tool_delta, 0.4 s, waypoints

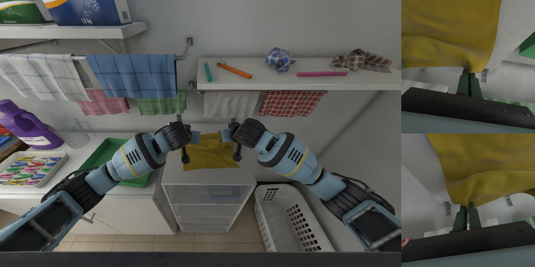R 118 422 442, -14 70 70, -98 0 -20, 6. L -50 423 433, 10 70 71, -99 0 14, 2. Base. Head 0 43. Camera 1398, 0 68 73, 100 0 0

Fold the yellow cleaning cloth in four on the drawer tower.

R503501496500500500501 L503499496500500500498 B500500500
